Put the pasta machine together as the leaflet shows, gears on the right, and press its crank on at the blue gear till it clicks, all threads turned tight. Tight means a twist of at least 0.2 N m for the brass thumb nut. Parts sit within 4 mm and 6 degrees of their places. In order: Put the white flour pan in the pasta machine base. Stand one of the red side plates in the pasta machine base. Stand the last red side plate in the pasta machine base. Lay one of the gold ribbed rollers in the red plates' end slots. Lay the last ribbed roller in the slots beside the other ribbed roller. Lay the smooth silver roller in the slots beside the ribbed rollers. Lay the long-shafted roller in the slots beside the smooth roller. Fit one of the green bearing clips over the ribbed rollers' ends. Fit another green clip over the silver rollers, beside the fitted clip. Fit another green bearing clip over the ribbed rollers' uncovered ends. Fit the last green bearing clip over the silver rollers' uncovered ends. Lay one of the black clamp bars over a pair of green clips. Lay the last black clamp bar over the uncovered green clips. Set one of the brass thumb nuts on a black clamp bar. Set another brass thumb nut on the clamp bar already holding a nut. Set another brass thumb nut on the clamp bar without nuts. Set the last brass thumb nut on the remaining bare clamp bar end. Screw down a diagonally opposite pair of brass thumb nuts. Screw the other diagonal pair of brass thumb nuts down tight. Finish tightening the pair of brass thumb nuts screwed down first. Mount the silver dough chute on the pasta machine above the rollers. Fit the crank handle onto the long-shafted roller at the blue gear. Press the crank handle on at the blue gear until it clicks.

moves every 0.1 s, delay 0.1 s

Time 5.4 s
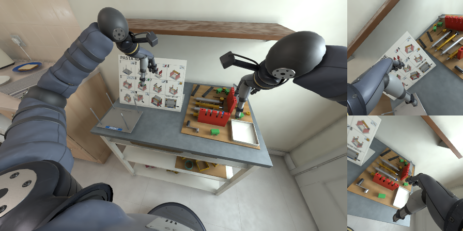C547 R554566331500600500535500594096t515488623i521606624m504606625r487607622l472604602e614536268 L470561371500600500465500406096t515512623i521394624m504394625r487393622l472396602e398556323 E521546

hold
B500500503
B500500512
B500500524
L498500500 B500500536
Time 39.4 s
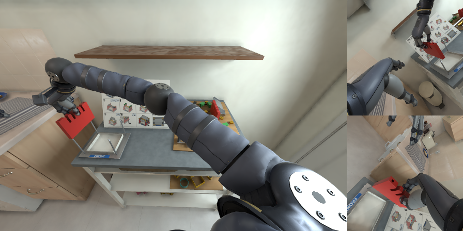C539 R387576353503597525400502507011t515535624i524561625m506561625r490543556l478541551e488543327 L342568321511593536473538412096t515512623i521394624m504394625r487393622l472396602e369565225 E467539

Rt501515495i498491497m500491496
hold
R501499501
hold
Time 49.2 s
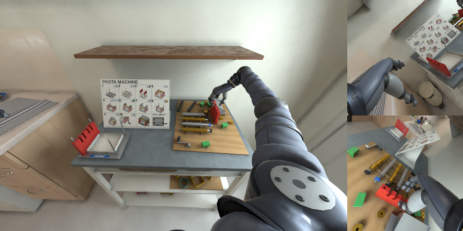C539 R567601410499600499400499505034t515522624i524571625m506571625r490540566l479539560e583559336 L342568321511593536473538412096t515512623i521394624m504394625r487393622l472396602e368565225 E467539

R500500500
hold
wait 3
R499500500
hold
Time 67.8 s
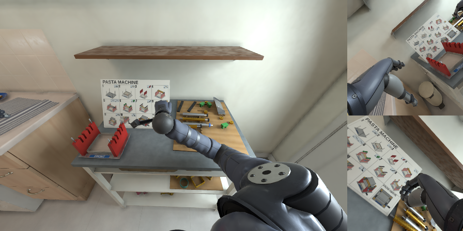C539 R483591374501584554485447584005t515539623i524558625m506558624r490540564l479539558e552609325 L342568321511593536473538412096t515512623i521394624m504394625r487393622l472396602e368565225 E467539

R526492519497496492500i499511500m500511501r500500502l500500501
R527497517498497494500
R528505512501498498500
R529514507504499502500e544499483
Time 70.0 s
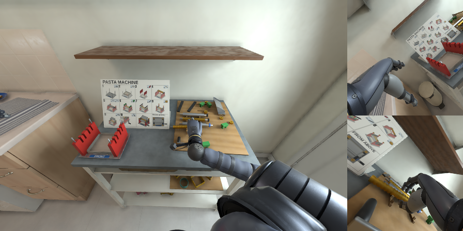C539 R523620378515568572497428569029t515525624i523569625m506569625r490540566l479539559e592612294 L342568321511593536473538412096t515512623i521394624m504394625r487393622l472396602e368565225 E467539

R501507507
R501505506
R501502503
hold
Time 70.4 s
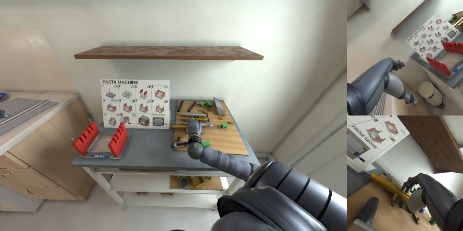C539 R524623381515568572497428569029t515525624i523569625m506569625r490540566l479539559e592612294 L342568321511593536473538412096t515512623i521394624m504394625r487393622l472396602e368565225 E467539

Rt499500501
Rt499503501i500497500m500496500
Rt500504500i500496500m500495500
Rt500505500i500496500m500495500
Rt500505500i500496500m500495500
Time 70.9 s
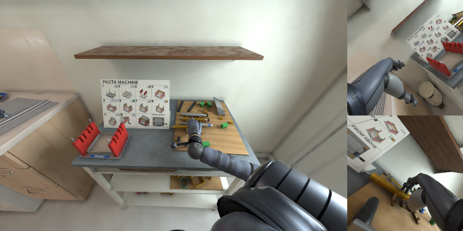C539 R524623380514568572497428569024t515527625i523566625m506566625r490540566l479539559e592612294 L342568321511593536473538412096t515512623i521394624m504394625r487393622l472396602e368565225 E467539

R500500500t500499500i500496500m500499500
Ri500495500
Rt501510497i500497499m500495498r500500499
Rt502520494i499494497m500491496r500500497l500500498
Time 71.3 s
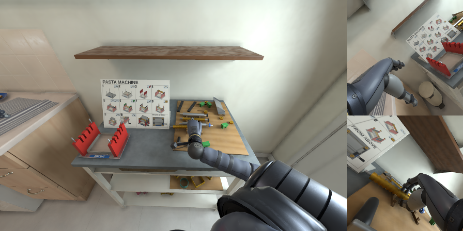C539 R524622381514568572497428569022t515527625i524563626m506564626r490540566l479539559e592612294 L342568321511593536473538412096t515512623i521394624m504394625r487393622l472396602e368565225 E467539

Rt502526491i498491496m499488495l501500497
Rt502524492i498490497r500500497
Ri499490497r500500497l501501497
Rr500500497
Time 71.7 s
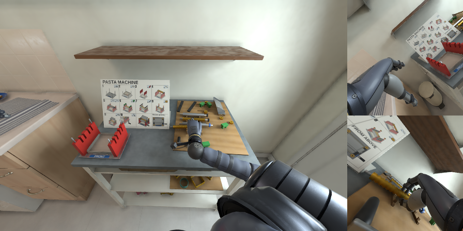C539 R524623380514568572497428569018t515531624i523563625m506563625r490540563l479539557e592612294 L342568321511593536473538412096t515512623i521394624m504394625r487393622l472396602e368565225 E467539

Rr500500497l500500498
Rr500500497l500500498
hold
R500498500
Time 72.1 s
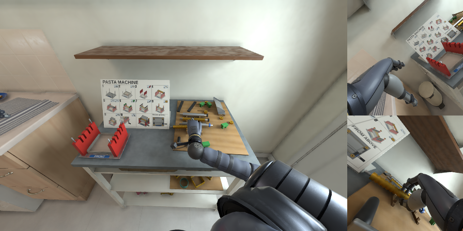C539 R524623380514568572497428569018t515531624i524563625m506563625r491540559l479539554e592612294 L342568321511593536473538412096t515512623i521394624m504394625r487393622l472396602e368565225 E467539

R500493500r499501498l500501498
R500488500
R500485500
R500484500t503523492r500502499l500501499
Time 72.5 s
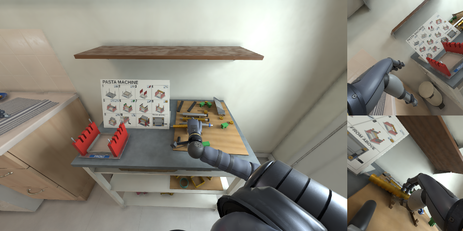C539 R524620380515568572497428569018t515531624i524563625m506563625r490540557l479540552e592611295 L342568321511593536473538412096t515512623i521394624m504394625r487393622l472396602e368565225 E467539

R500485499499501501500e500496508
R501487499495503501500
R503491498491505502500
R506496497488504504500
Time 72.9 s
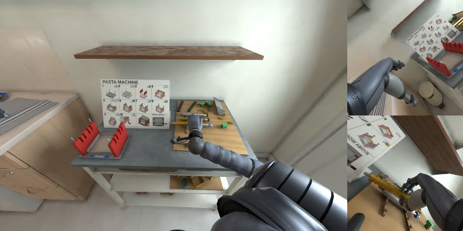C539 R524614380515571569499430572018t515531624i524563625m506563625r490542556l478541551e591610298 L342568321511593536473538412096t515512623i521394624m504394625r487393622l472396602e368565225 E467539

R510500497486501506500
R514503495488499507500
R517504492493497507500
R516503489496497505500
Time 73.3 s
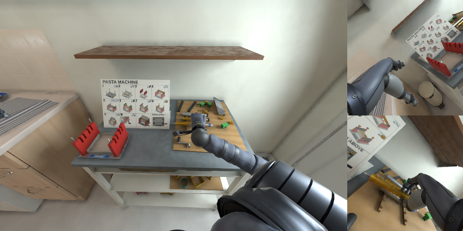C539 R528614378511583554506445583018t515531624i524563625m506563625r490542556l478541551e593608298 L342568321511593536473538412096t515512623i521394624m504394625r487393622l472396602e368565225 E467539

R513501488499498504500
R508500491500498502500
hold
R501499499
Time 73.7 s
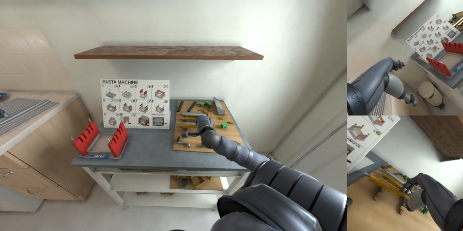C539 R533616374504585552505448585018t515531624i524563625m506563625r490542556l478541551e601604291 L342568321511593536473538412096t515512623i521394624m504394625r487393622l472396602e368565225 E467539

hold
hold
hold
hold
R500502500500500502500e503499497
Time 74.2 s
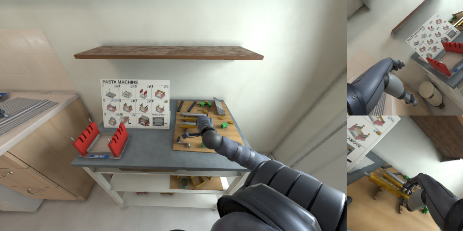C539 R534616374504585552505448585018t515531624i524563625m506563625r490542556l478541551e602603291 L342568321511593536473538412096t515512623i521394624m504394625r487393622l472396602e368565225 E467539

R500506500500499504500e504499493
R501508499501498505500e504500489
R501509499501499505500e503502488
R501509499
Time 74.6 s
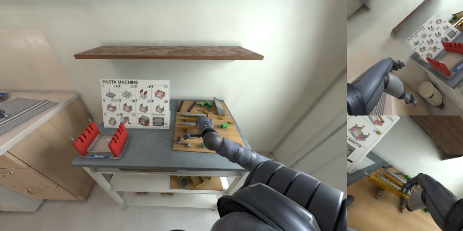C539 R534618373498585552506448585018t515531624i524563625m506563625r490542556l478541551e603603287 L342568321511593536473538412096t515512623i521394624m504394625r487393622l472396602e368565225 E467539

R500509499500499501500
R500508500
R500507500500500501500
hold
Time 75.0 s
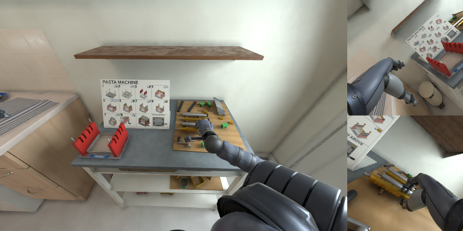C539 R534623374496585552506448585018t515531624i524563625m506563625r490542556l478541551e603605285 L342568321511593536473538412096t515512623i521394624m504394625r487393622l472396602e368565225 E467539

hold
hold
Rt501511497i499495499m500494498
Rt500499500i500499500m500499500
Rt500499500i500501500m500501500
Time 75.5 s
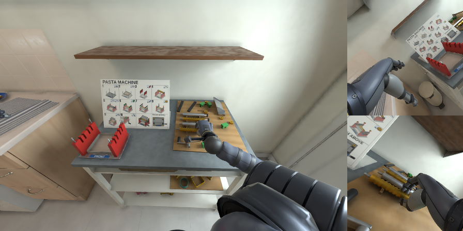C539 R533623374496585552507448585018t515531624i524563625m506563625r490542556l478541551e603605285 L342568321511593536473538412096t515512623i521394624m504394625r487393622l472396602e368565225 E467539

Rt500498500i500502500m500502500
Rt500497500i500504500m500504500
R501499500t500495500i500505500m500505500r500499502l500499501
Ri500503500r500497503l500498505
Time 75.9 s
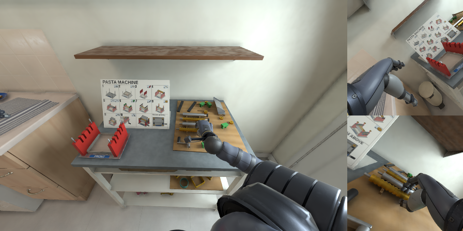C539 R533623373496585552507448585026t514527624i524567625m506567626r490542556l478541551e603605284 L342568321511593536473538412096t515512623i521394624m504394625r487393622l472396602e368565225 E467539

Rr500499506
Rr500500504
Rt501500500r500499503l501500502
R500499499r500500502
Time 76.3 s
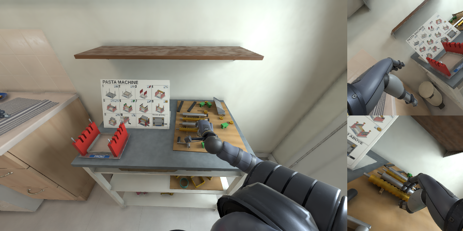C539 R534623374496585552507448585031t514524624i524569625m506570626r490540562l478539555e603605284 L342568321511593536473538412096t515512623i521394624m504394625r487393622l472396602e368565225 E467539

R500494496r500500502l500500502
R500489493r500500502l500500502
R499486493499501499500r500500502
R498485496498502498500r500500502l500500502
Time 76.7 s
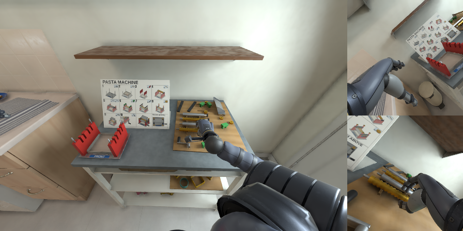C539 R534620372496585553507448585031t515524624i524569625m506570626r490540564l478539558e603604284 L342568321511593536473538412096t515512623i521394624m504394625r487393622l472396602e368565225 E467539

R493482505495505497500e488499533
R488481515491508495500e475501550
R486483520490507495500l501500500e469502550
R486487519492504496500
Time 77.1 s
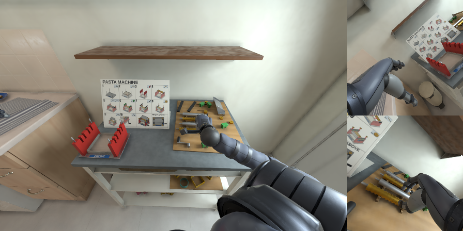C539 R530612375505590544512455589031t515524624i524569625m506570626r490540566l478539560e594605302 L342568321511593536473538412096t515512623i521394624m504394625r487393622l472396602e368565225 E467539

R488493510494501498500m501500499
R489498500495498500500
R493506490498496502500
R496514483502496502500
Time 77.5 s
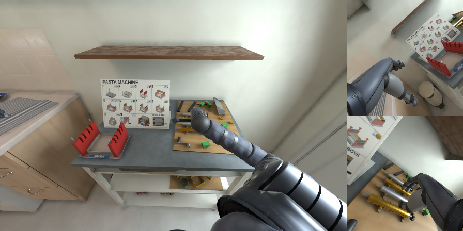C539 R525610377507593536511463592031t515524624i524569625m507570625r490540566l479539559e589606307 L342568321511593536473538412096t515512623i521394624m504394625r487393622l472396602e368565225 E467539

R498516483504496501500
R499514487505497501500
R500508493504498501500
hold
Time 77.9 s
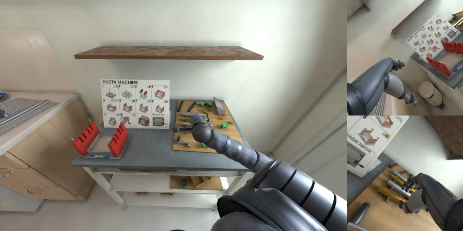C539 R524616372504591541508459591031t515524624i524569625m507570625r490540566l479539559e593607301 L342568321511593536473538412096t515512623i521394624m504394625r487393622l472396602e368565225 E467539

R500500501500500500500
hold
hold
hold
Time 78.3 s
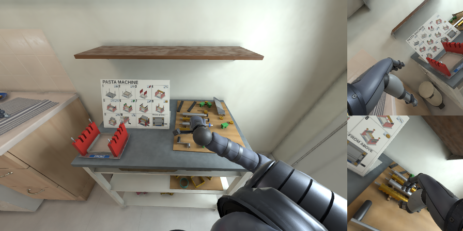C539 R524617371503591542507458590031t515524624i524569625m507570625r490540566l479539559e594607300 L342568321511593536473538412096t515512623i521394624m504394625r487393622l472396602e368565225 E467539

hold
hold
R501500500
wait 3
R501506503
